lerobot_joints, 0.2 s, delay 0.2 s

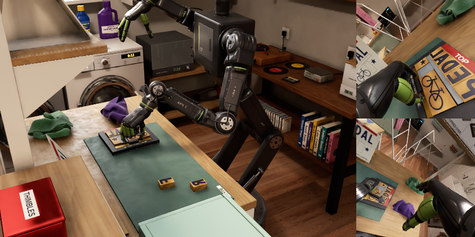R joints 120 9 -79 95 -96 101 -95, 424 52 398, 0 0 -100, 100 0 0, 96, tips 15 -12 123, 21 106 124, 4 106 125, -13 107 122, -28 104 102. L joints 20 21 -15 110 9 -89 26, 512 235 43, 3 2 -100, -99 -14 -3, 34, tips 15 -13 124, 15 -80 125, 7 -43 72, -10 -41 63, -22 -40 56. Torso joints 457. Base. Camera 790 1551 788, -30 -84 -44, -94 34 -2
{"right_j1.pos": 119.6, "right_j2.pos": 8.9, "right_j3.pos": -78.5, "right_j4.pos": 95.3, "right_j5.pos": -96.4, "right_j6.pos": 100.9, "right_j7.pos": -95.0, "right_grip.pos": 100, "right_thumb_x.pos": 14.9, "right_thumb_y.pos": -12.0, "right_thumb_z.pos": 123.1, "right_index_x.pos": 21.1, "right_index_y.pos": 105.6, "right_index_z.pos": 124.2, "right_middle_x.pos": 3.9, "right_middle_y.pos": 106.3, "right_middle_z.pos": 125.3, "right_ring_x.pos": -12.6, "right_ring_y.pos": 106.7, "right_ring_z.pos": 121.6, "right_little_x.pos": -28.2, "right_little_y.pos": 104.4, "right_little_z.pos": 102.2, "left_j1.pos": 20.4, "left_j2.pos": 20.5, "left_j3.pos": -14.5, "left_j4.pos": 110.5, "left_j5.pos": 8.8, "left_j6.pos": -89.3, "left_j7.pos": 26.1, "left_grip.pos": 35, "left_thumb_x.pos": 14.9, "left_thumb_y.pos": -12.7, "left_thumb_z.pos": 124.4, "left_index_x.pos": 15.2, "left_index_y.pos": -80.1, "left_index_z.pos": 125.3, "left_middle_x.pos": 6.6, "left_middle_y.pos": -42.9, "left_middle_z.pos": 72.2, "left_ring_x.pos": -9.7, "left_ring_y.pos": -40.7, "left_ring_z.pos": 62.7, "left_little_x.pos": -21.9, "left_little_y.pos": -39.9, "left_little_z.pos": 55.9, "t1.pos": 457.0, "forward.pos": 0.0, "left.pos": 0.0, "turn_left.pos": 0.0}

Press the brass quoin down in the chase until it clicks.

{"right_j1.pos": 119.6, "right_j2.pos": 9.0, "right_j3.pos": -78.5, "right_j4.pos": 95.3, "right_j5.pos": -96.4, "right_j6.pos": 100.9, "right_j7.pos": -95.0, "right_grip.pos": 100, "right_thumb_x.pos": 14.9, "right_thumb_y.pos": -12.0, "right_thumb_z.pos": 123.1, "right_index_x.pos": 21.1, "right_index_y.pos": 105.6, "right_index_z.pos": 124.3, "right_middle_x.pos": 3.9, "right_middle_y.pos": 106.3, "right_middle_z.pos": 125.3, "right_ring_x.pos": -12.6, "right_ring_y.pos": 106.7, "right_ring_z.pos": 121.6, "right_little_x.pos": -28.2, "right_little_y.pos": 104.3, "right_little_z.pos": 102.2, "left_j1.pos": 24.3, "left_j2.pos": 20.5, "left_j3.pos": -13.9, "left_j4.pos": 112.4, "left_j5.pos": 10.2, "left_j6.pos": -95.0, "left_j7.pos": 25.5, "left_grip.pos": 35, "left_thumb_x.pos": 15.1, "left_thumb_y.pos": -12.8, "left_thumb_z.pos": 124.4, "left_index_x.pos": 15.2, "left_index_y.pos": -80.3, "left_index_z.pos": 125.2, "left_middle_x.pos": 6.6, "left_middle_y.pos": -43.9, "left_middle_z.pos": 74.5, "left_ring_x.pos": -9.7, "left_ring_y.pos": -40.7, "left_ring_z.pos": 65.4, "left_little_x.pos": -21.8, "left_little_y.pos": -39.8, "left_little_z.pos": 57.7, "t1.pos": 457.0, "forward.pos": 0.1, "left.pos": -0.1, "turn_left.pos": 0.0}
